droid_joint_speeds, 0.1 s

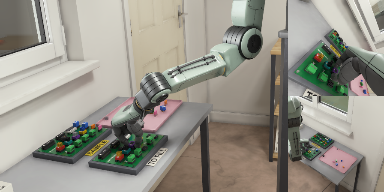R joints -81 5 79 -43 -80 62, 286 404 43, 15 -26 -95, 94 34 5, 9, tips 17 37 148, 21 75 150, 8 54 77, -14 52 67. Torso joints 770. Camera -623 1045 576, 75 -58 -32, -64 -77 -9

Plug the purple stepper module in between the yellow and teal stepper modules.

[0.15, -0.10, 0.23, 0.25, 0.14, -0.30, 0.89, 0.006, 0.009, 0.001, 0.000, 0.000, 0.000, 0.000, -0.005, 0.017, 0.005, -0.008, 0.028, 0.000]
